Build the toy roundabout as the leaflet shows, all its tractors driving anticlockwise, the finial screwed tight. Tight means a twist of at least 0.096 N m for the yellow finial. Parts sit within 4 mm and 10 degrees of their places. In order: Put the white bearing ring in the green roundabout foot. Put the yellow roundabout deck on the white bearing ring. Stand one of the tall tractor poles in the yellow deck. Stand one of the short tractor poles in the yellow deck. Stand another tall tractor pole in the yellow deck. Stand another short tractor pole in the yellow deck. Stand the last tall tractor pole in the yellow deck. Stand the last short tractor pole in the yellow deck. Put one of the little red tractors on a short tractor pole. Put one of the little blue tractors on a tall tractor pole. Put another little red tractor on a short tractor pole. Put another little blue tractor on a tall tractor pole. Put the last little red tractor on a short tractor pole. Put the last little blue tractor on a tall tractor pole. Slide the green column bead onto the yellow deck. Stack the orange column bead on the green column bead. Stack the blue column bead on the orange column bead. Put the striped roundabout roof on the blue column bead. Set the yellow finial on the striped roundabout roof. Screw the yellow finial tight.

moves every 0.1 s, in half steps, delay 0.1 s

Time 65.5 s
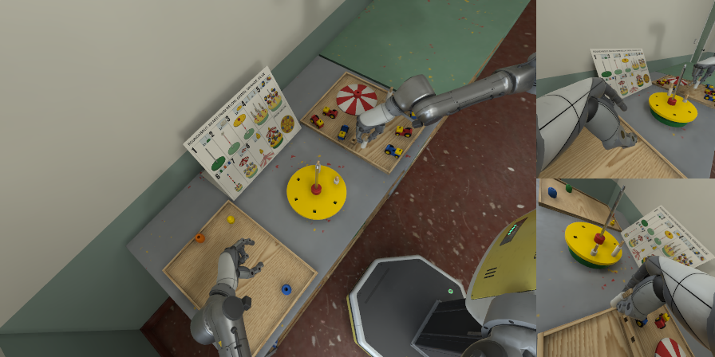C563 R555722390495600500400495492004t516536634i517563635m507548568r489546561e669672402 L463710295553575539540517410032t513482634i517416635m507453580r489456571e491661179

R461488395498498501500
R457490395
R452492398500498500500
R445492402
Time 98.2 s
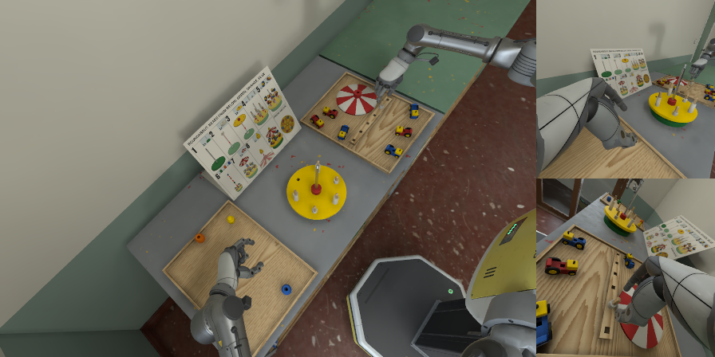C563 R586733451496600497417495445025t514522634i516579636m507547580r489543571e664663408 L463710295553575539540517410032t513482634i517416635m507453580r489456571e491661179

hold
hold
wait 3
R498498497
hold
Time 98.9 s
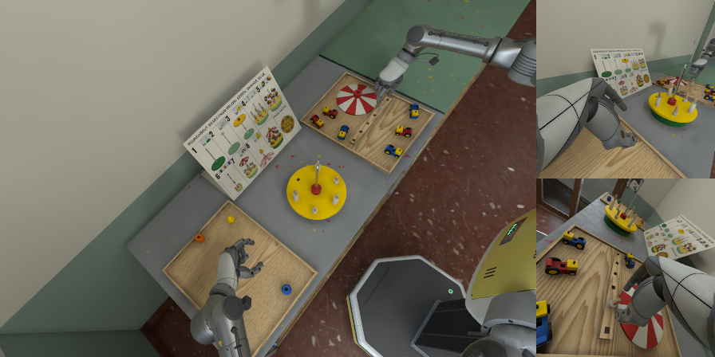C563 R586733451496600497417495445025t514522634i516579636m507547580r489543571e664662408 L463710295553575539540517410032t513482634i517416635m507453580r489456571e491661179

hold
hold
R502508499t500504500i500494499
R503520498t501505500i501493499
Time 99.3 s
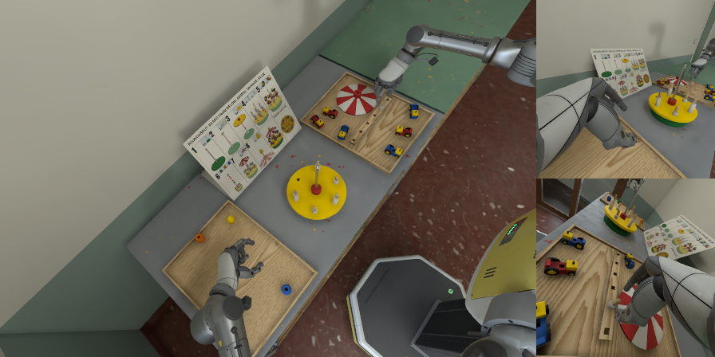C563 R585733451496600497417495444024t514522634i516579636m507547580r489543571e663663408 L463710295553575539540517410032t513482634i517416635m507453580r489456571e491661179

R502534496t501505500i500494500
R501538497t501504500i500496500
R502534499t501504500i500496500
R501526497i500495500
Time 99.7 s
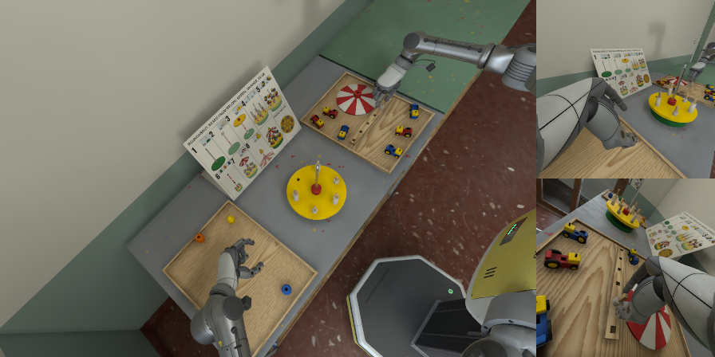C563 R585742451496600497417495444014t515529634i516571635m507547580r489543571e660667406 L463710295553575539540517410032t513482634i517416635m507453580r489456571e491661179

Rt500504500i500495500
R501502497500500500500t500504500i500495500
R502498499t501504500i501495500
Rt501504500i501495500
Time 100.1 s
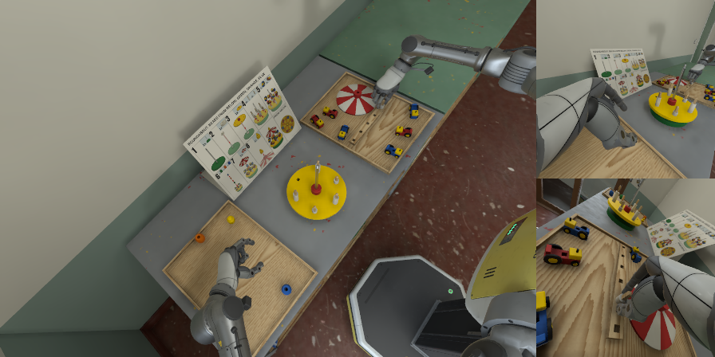C563 R585744451496600497417495445007t516533634i517566636m507547580r489543571e660668406 L463710295553575539540518410032t513482634i517416635m507453580r489456571e491661179

Rt501504500i500499500
Rt500501500i500496499
Rt500506498i501491497m500500499r500500499
Rt501511496i502486495m500500496r500500497
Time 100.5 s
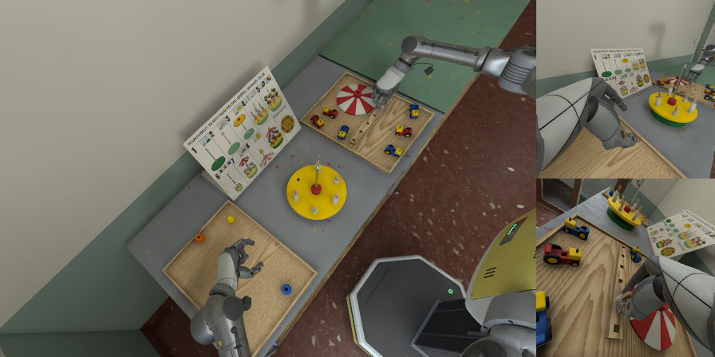C563 R585744451496600497417495445005t516534634i517565636m507547580r489543571e660668406 L463710295553575539540517410032t513482634i517416635m507453580r489456571e491661179

R502488499t501514496i503485495
R502474499t501514496m500500496r500500497
R503462498t501514496m500500497r500500497
R502458496t501513496m500500497r500500497e508474509
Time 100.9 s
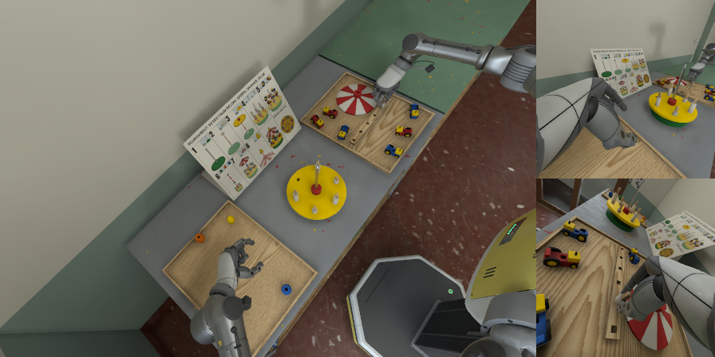C563 R585739451496600497417495445004t516535634i518564635m507547575r489543567e662666407 L463710295553575539540517410032t513482634i517416635m507453580r489456571e491661179

R496460493t501514496m500500497r500500497e505474509
R484464486t501514496m500500497r500501497e500486504
R457472463t501514496m500500497r500501497e494500501
R432478443t501514496m500500497r500501497e485504502
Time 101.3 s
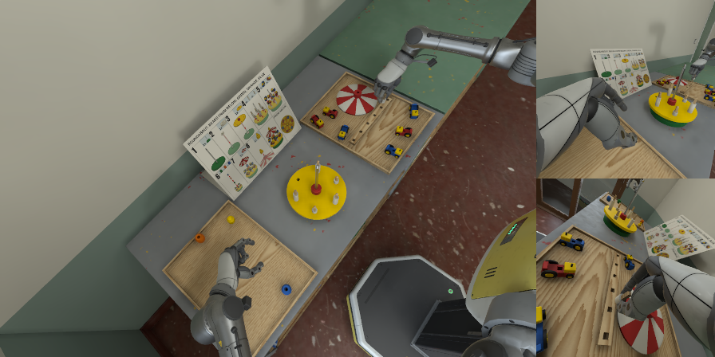C563 R581732447496600497417495445004t516535634i518563635m507547571r489544563e663662408 L463710295553575539540517410032t513482634i517416635m507453580r489456571e491661179

R419484432498498501500t501514496m500501497r500501498e473510502
R414488428t501514496e466512502
R414490428t501514496r500502499
R417490429501498502500
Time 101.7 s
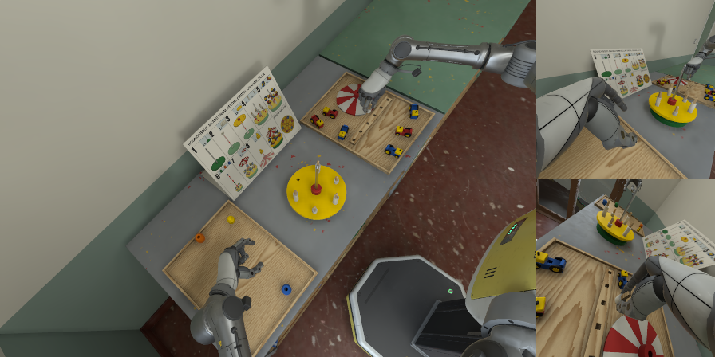C563 R563730432496600497417495444004t516535634i518564636m507548568r489546561e658664408 L463710295553575539540517410032t513482634i517416635m507453580r489456571e491661179

R416490427
R414490428
R414490428
R416490427
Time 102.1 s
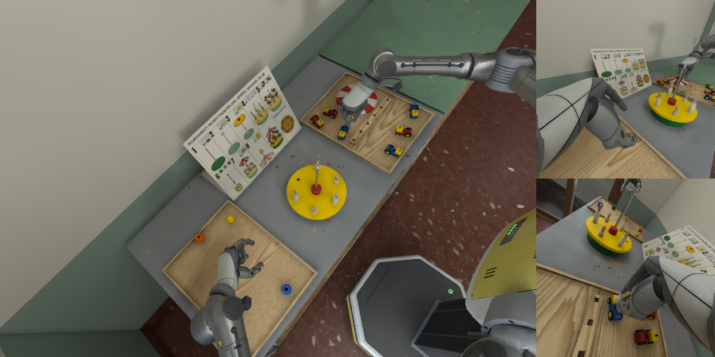C563 R544728417496600497418495443004t516535634i518564636m507548568r489547560e647668407 L463710295553575539540517410032t513482634i517416635m507453580r489456571e491661179

R417490429500498500500e431510495
R417490429
R417490429
R419490428
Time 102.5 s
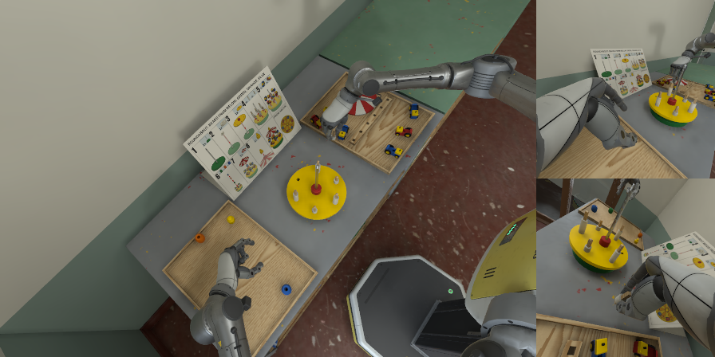C563 R528727403497600497418496442004t516535634i518564636m507548568r489547560e636670406 L463710295553575539540517410032t513482634i517416635m507453580r489456571e491661179

R422492426499498503500
R422492421
R427494418
R430494416
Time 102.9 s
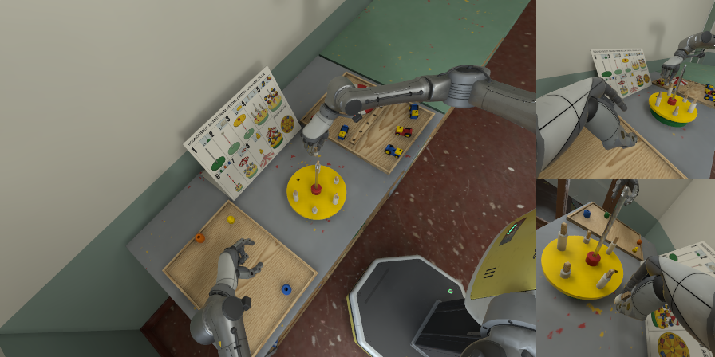C563 R508725384496600496419495442004t516535634i518564636m507548568r489547560e616673400 L462710295553575539540517410032t513482634i517416635m507453580r489456571e491661179

R436500415501498502500
R446504418
R467516445
R487524475
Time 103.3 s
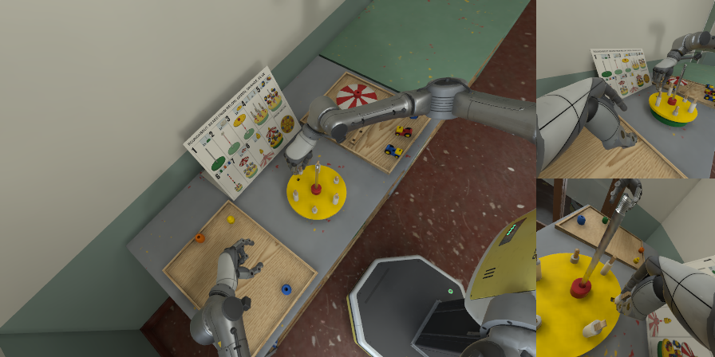C563 R496727368497600497420495441004t516535634i518564636m507548568r489547560e604676394 L462710295553575539540518410032t513482634i517416635m507453580r489456571e491661179

R500518493
R504506500
hold
hold
